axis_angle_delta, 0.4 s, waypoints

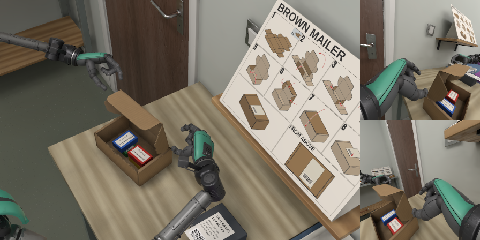R 633 -197 978, -7 84 -53, 85 33 42, 29, tips 15 16 124, 15 78 126, 6 43 75, -10 40 66, -22 39 60. L 629 129 975, -3 -84 -54, -87 28 -40, 29, tips 15 -16 124, 15 -77 125, 6 -44 74, -10 -40 67, -22 -39 60. Base. Camera 33 -894 2083, 44 51 -74, 75 -66 -1

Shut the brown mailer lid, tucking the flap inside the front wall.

right position: -1.5 2.4 -0.6; gripper: 2.9; thumb: 0.0 0.0 0.0; index: 0.0 0.1 0.0; middle: 0.0 0.0 0.0; ring: 0.0 0.0 -0.1; little: 0.0 0.0 0.0
left position: -1.6 -2.9 -0.6; rotation: -0.01 0.09 1.00 0.5; gripper: 2.9; thumb: 0.0 0.1 0.0; index: 0.0 0.0 0.0; middle: 0.0 0.0 0.0; ring: 0.0 0.1 -0.1; little: 0.0 0.0 0.0
base: 0.0 0.0 0.0
